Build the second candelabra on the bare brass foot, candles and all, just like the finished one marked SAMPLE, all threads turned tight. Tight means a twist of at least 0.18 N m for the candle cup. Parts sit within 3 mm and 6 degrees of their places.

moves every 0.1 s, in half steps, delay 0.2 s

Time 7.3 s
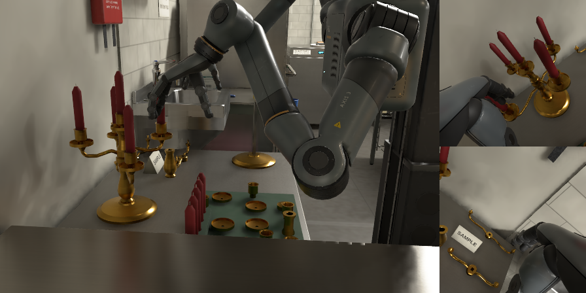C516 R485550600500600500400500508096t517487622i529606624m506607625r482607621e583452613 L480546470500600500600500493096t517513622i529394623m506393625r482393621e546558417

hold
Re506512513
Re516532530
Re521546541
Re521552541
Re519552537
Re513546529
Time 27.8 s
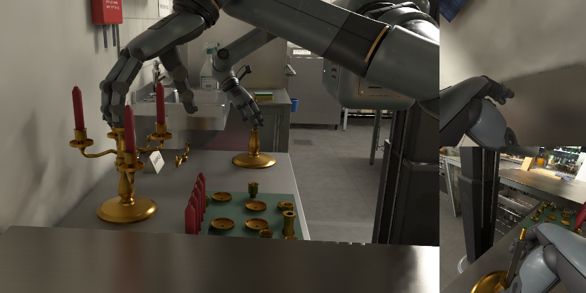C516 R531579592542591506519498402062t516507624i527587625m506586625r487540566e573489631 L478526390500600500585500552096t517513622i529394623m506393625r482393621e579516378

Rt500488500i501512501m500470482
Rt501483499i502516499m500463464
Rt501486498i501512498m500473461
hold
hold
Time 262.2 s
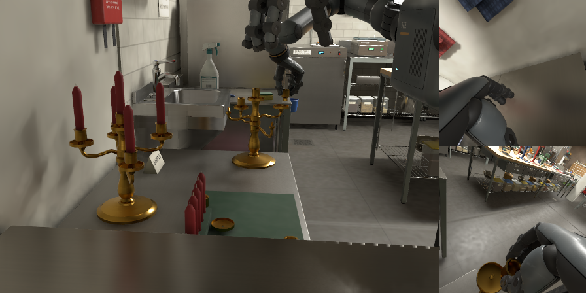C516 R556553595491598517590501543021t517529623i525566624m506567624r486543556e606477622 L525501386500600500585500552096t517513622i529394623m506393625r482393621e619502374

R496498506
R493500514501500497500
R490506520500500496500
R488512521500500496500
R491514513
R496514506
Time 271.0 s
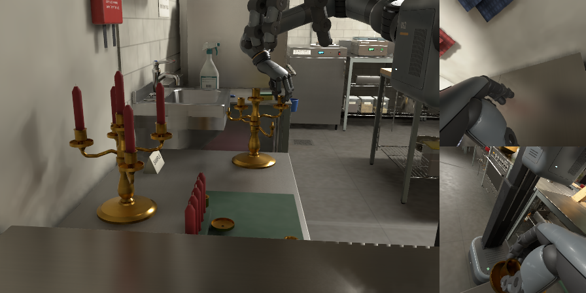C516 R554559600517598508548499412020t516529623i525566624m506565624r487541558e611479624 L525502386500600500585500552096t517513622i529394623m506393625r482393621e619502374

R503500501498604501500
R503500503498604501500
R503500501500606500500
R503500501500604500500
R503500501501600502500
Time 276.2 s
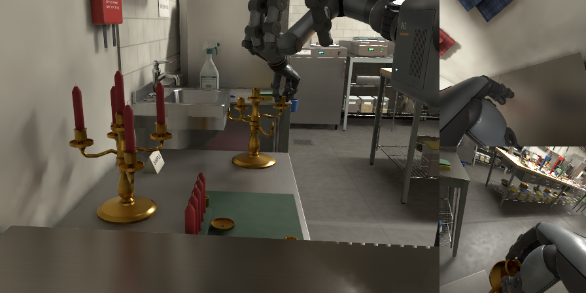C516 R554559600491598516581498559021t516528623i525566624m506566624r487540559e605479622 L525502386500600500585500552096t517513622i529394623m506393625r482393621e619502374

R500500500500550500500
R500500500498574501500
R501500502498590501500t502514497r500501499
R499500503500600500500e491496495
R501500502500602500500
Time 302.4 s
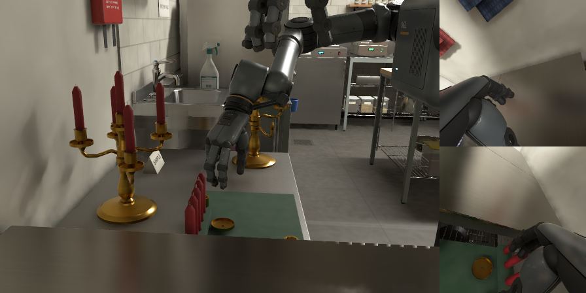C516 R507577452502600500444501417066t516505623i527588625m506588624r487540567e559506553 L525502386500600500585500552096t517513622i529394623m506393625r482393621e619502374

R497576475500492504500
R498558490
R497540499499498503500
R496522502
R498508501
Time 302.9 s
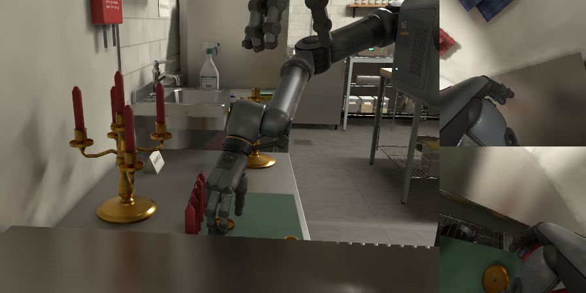C516 R507596443500600500450501413066t516505623i527588625m506588624r487540567e565518535 L525502386500600500585500552096t517513622i529394623m506393625r482393621e619502374

hold
hold
R499508503
R499516503
R501528502
R501536502
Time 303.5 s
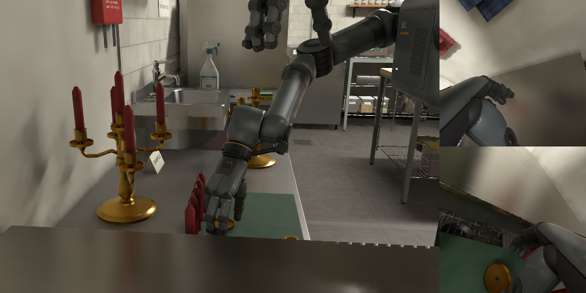C516 R506599443500600500450500413066t516505623i527588625m506588624r487540567e567521533 L525501386500600500585500552096t517513622i529394623m506393625r482393621e619502374

R500536500
R500530500t500501500i500499500m500499500
R500524500
R500516500
hold
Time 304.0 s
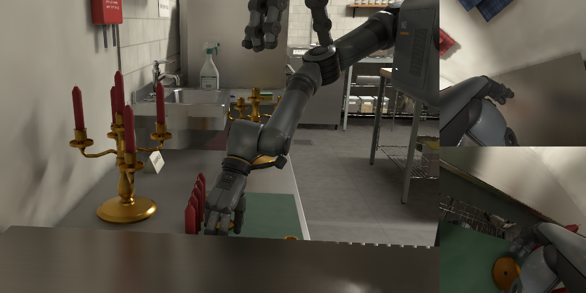C516 R507608443500600500450500413066t516506623i527588625m506588624r487540567e571526528 L525502386500600500585500552096t517513622i529394623m506393625r482393621e619502374

R500502500
hold
Rt500504500i500498500m500497500
Rt500506500i499492500m500492500
Rt500506500i499489500m500490500
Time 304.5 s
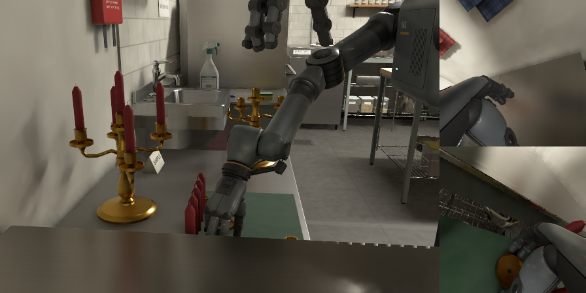C516 R506609443500600500450500413063t516507623i527587625m506587624r487540567e572526527 L525501386500600500585500552096t517513622i529394623m506393625r482393621e619502374

Rt500505500i500496500m500495500
Rt500504500i500496500m500499500
Ri500499500m500499500
Rt501507500i500497499m500497499r500500498
Rt501510499i500495499m500495499r500500497
Rr500500497
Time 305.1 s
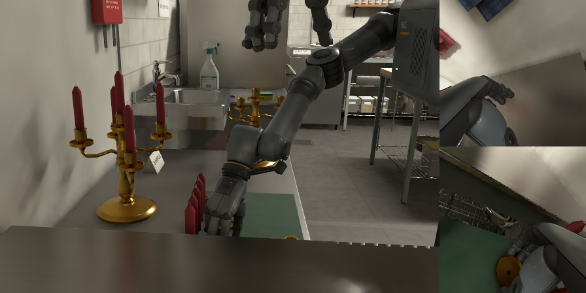C516 R507609443500600500450500413051t516512623i526579625m506580625r487540567e572526527 L525501386500600500585500552096t517513622i529394623m506393625r482393621e619502374

Rt501511499i500494500m500494499r500500497
Rr500500497
Rr500500497
Rr500500497
R500498500
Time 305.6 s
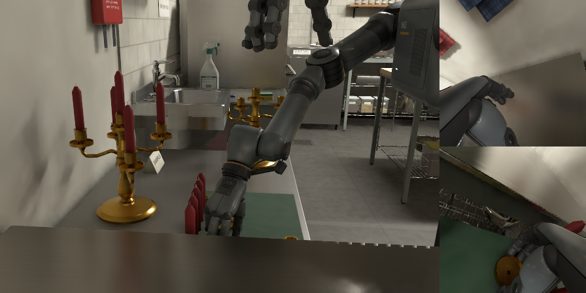C516 R506609443500600500450500413049t517513623i526578625m506579624r487541562e572526527 L525502386500600500585500552096t517513622i529394623m506393625r482393621e619502374

R500488500r500501497
R501476502e477480522
R504460509
R508446518t500511499r500501499
R518436538
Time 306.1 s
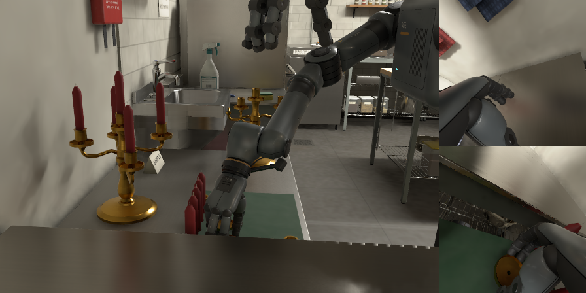C516 R506607443500600500450500413049t517513623i526578625m506579624r487541558e570525529 L525502386500600500585500552096t517513622i529394623m506393625r482393621e619502374

R529434557
R534436574
R537442584
R536446592e496454610
R534450597e506456605
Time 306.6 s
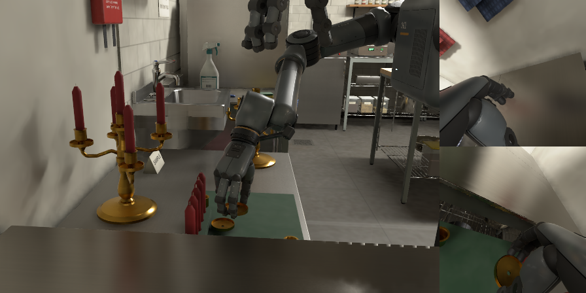C516 R512591455499600500450500413049t516513623i526578625m506579624r486542557e560514554 L525502386500600500585500552096t517513622i529394623m506393625r482393621e619502374

R530454599e516456603
R528456599e525458598
R525460601
R521462603
R517464604
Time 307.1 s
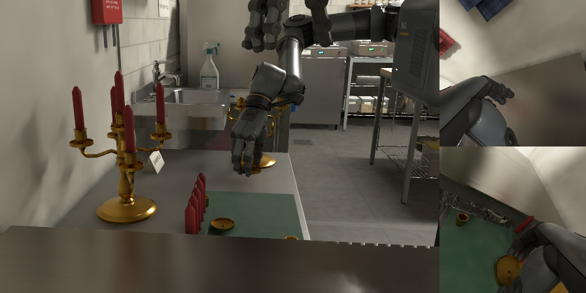C516 R521576483498600500450499413049t516513623i526578625m506579624r486542557e566501588 L525501386500600500585500552096t517513622i529394623m506393625r482393621e619502374

R512462607
R507464607
R504466608e563446561
R498468606
R494468606t502511499r500501500
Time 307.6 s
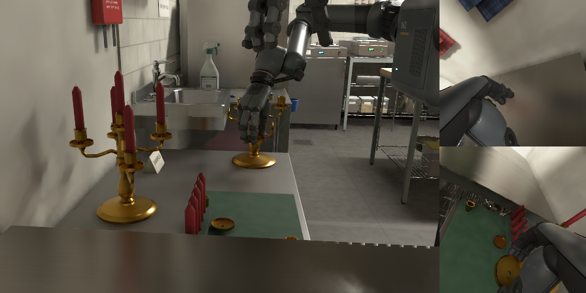C516 R525566512499600500450499413049t516513623i526578625m506579624r486542557e581489609 L525502386500600500585500552096t517513622i529394623m506393625r482393621e619502374

R490468608
R486470608
R480470610
R477474608e544484519
R471474608
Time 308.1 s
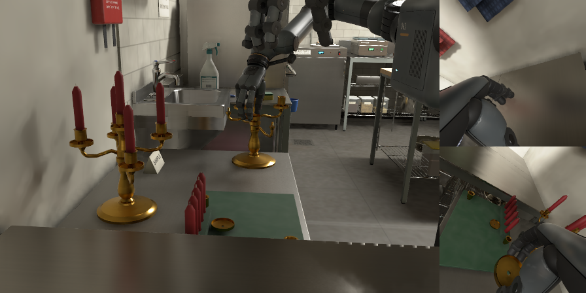C516 R523558538499600500450499413049t517513623i526578625m506579624r486543557e596482618 L525501386500600500585500552096t517513622i529394623m506393625r482393621e619502374

R467474605
R466478604
R463478601502500499500
R466482588
R469486571
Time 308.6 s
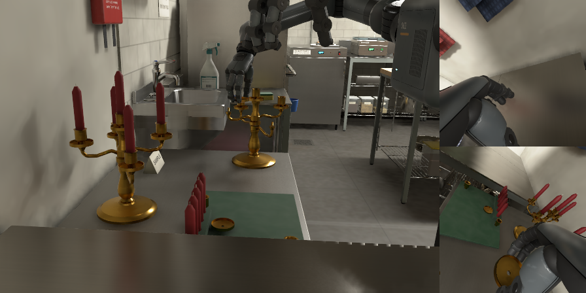C516 R515550569499600500451499413049t517513623i526578625m506579624r486543557e605480623 L525501386500600500585500552096t517513622i529394623m506393625r482393621e619502374

R477492550e489500496
R485498534e492500497
R494500516e495500498
R500504504
R500502500
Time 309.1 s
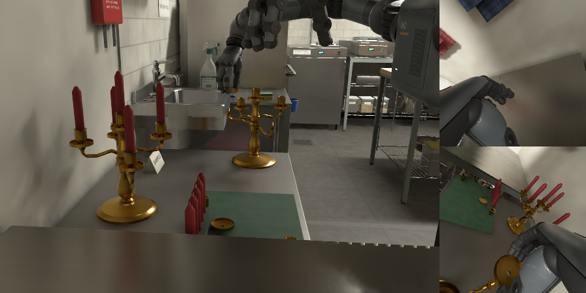C516 R509548584499600500451500413049t517513623i526578625m506579624r486543557e604481622 L525501386500600500585500552096t517513622i529394623m506393625r482393621e619502374

R500502500
R500502500
R499502498
hold
R500500500
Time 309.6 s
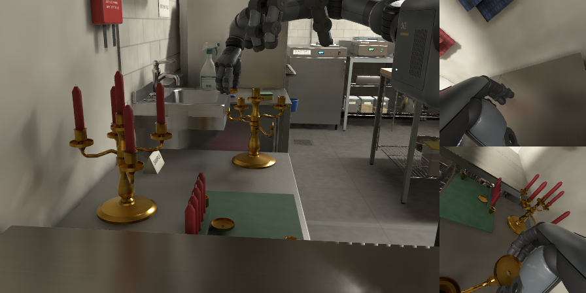C516 R509549585499600500451500413049t517513623i526578625m506579624r486543557e603481622 L525501386500600500585500552096t517513622i529394623m506393625r482393621e619502374

hold
hold
R500510500501500497500
R499522498
R498536496501500497500
R499544498501500497500
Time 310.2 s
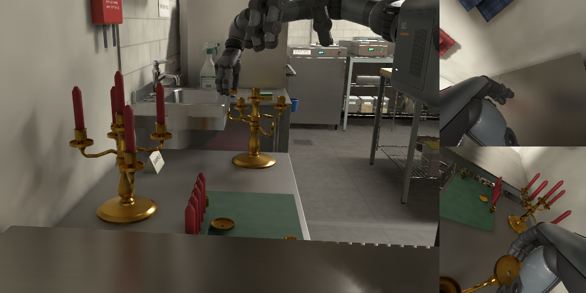C516 R509551584500600501451501413049t517513623i526578625m506579624r486543557e602482622 L525501386500600500585500552096t517513622i529394623m506393625r482393621e619502374

R500540500
R501530502
R500514500t500511499
hold
hold
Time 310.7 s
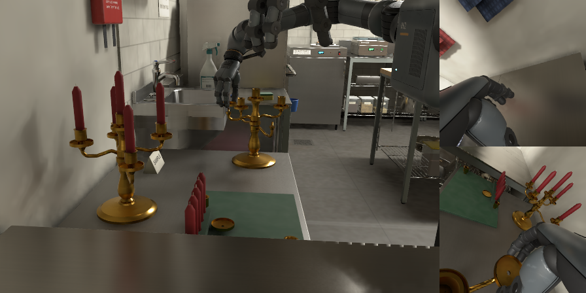C516 R508560584502600501451502413049t517513623i526578625m506579624r486543557e600485621 L525501386500600500585500552096t517513622i529394623m506393625r482393621e619502374

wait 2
R501502502
R501508502
R500510500
R499508498
R500504500
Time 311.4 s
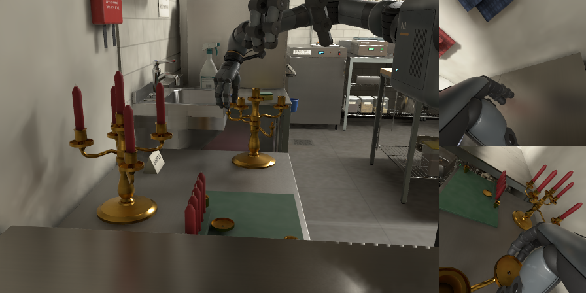C516 R508561584502600501451502413049t516513623i526578625m506579624r486543557e600486621 L525501386500600500585500552096t517513622i529394623m506393625r482393621e619502374

hold
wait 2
R500500500
hold
R500506500
R500510500
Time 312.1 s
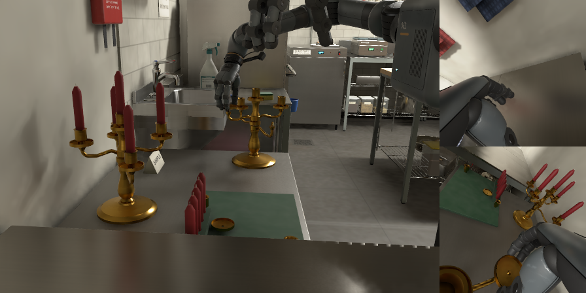C516 R508562584502600501451502413049t516513623i526578625m506579624r486543557e600486621 L525501386500600500585500552096t517513622i529394623m506393625r482393621e619502374

R500512500
R500510500t501508500i500496500m500496500
Rt500503500i500499500m500499500
Rt500499500i500501500m500501500
Rt500499500
